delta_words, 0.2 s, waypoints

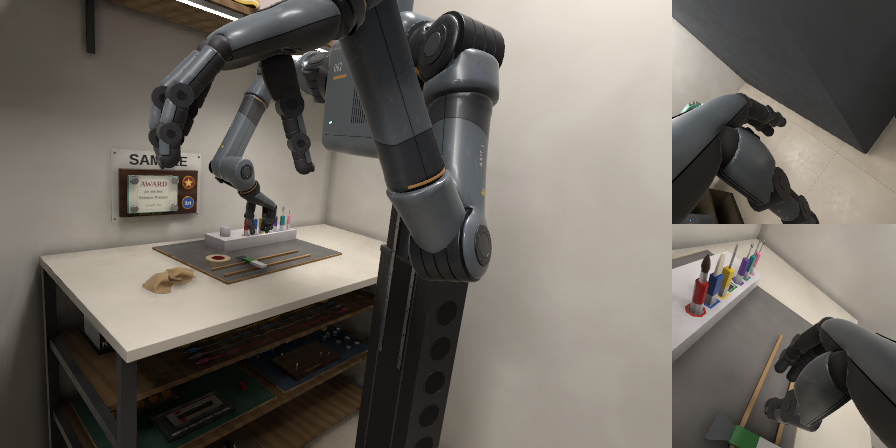R -215 284 1202, -2 100 9, 63 -6 78, 31, tips 17 23 124, 26 70 125, 6 70 125, -13 41 66. L -82 18 346, -1 100 0, 89 1 45, 96, tips 17 13 122, 29 -106 123, 6 -107 125, -18 -107 121. Base. Camera 402, 2 20 98, 99 -11 0

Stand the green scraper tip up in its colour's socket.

R right 6 down 18 near 30 tipnear 12 tipright 10 close 1t500500500i500500500m500500500r500500500 L down 1 near 1 tipaway 0t500500500i500500500m500500500r500500500 B500500500
